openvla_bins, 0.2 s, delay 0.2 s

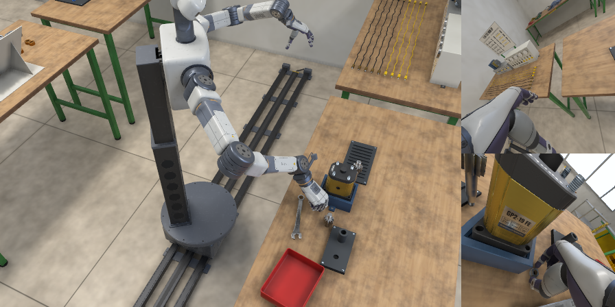R 347 216 1647, 3 69 73, 77 45 -45, 11, tips 15 29 124, 15 65 125, 7 45 63, -10 43 56, -22 42 51. L 330 -519 1953, 3 69 73, -99 14 -9, 96, tips 15 12 123, 21 -106 124, 4 -106 125, -13 -107 122, -28 -104 102. Base. Camera 1372, -3 -69 -73

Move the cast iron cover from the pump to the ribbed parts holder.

127 107 106 128 128 128 31 128 127 128 128 128 128 128 127 134 128 126 133 128 127 130 128 128 128 128 128 128 255 128 128 128 128 128 128 128 128 128 128 128 128 128 128 128 128 128 128
